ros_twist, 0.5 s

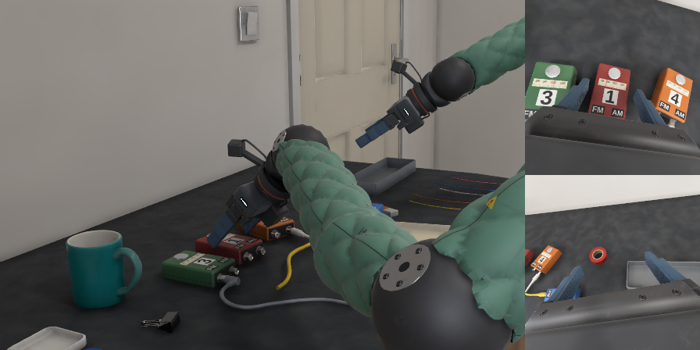R 788 -424 139, 81 11 -57, 13 -99 0, 110. L 896 -1 46, 68 -13 -72, -19 -98 0, 80. Camera 355 979 416, 43 -87 -24, -90 -43 -4

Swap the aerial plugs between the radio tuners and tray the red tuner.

right_twist: {linear: {x: 0.000, y: 0.000, z: 0.000}, angular: {x: 0.00, y: 0.00, z: 0.00}}
right_gripper: {position: 0.110}
left_twist: {linear: {x: 0.010, y: -0.003, z: -0.029}, angular: {x: 0.00, y: 0.00, z: 0.00}}
left_gripper: {position: 0.080}
